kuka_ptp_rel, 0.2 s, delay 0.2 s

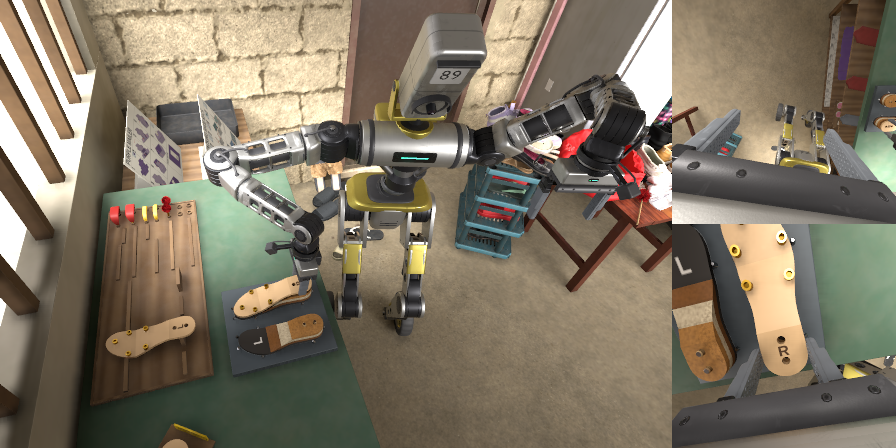R joints 76 76 -88 130 -105 87 130, 325 -303 862, 3 -10 -99, -96 -27 0, 57. L joints 155 33 -131 80 139 -103 33, 412 231 1230, 0 0 -100, 0 -100 0, 110. Torso joints 377. Base. Camera 983 -289 1787, -69 7 -72, 4 100 6

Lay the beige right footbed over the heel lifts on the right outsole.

R: PTP_REL {A1 -0.27, A2 -0.11, A3 -0.19, A4 -0.19, A5 -0.32, A6 -0.30, A7 0.02}
R: GRIP(46.3)
L: PTP_REL {A1 -0.08, A2 -0.05, A3 0.00, A4 -0.09, A5 -0.01, A6 0.00, A7 -0.04}
